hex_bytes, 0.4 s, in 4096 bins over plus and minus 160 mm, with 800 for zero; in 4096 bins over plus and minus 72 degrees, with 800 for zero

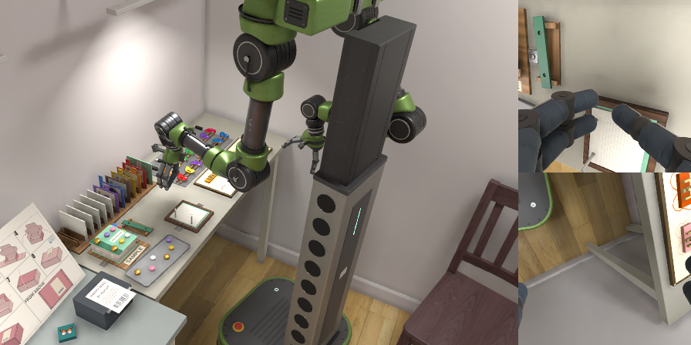R 241 1050 1548, -32 91 25, -71 -41 57, 126, tips 0 -75 146, 12 74 147, -12 74 147. L -243 1073 1356, -19 92 -33, 40 38 84, 11, tips 0 15 145, 12 -14 146, -12 -13 146. Base. Camera 1179, 5 59 81, 100 -8 0

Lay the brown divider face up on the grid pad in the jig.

800800800800800800000800800800800800800800800800C0C5EB76F6C57D57F4E908008008008008008008007F1800800800800
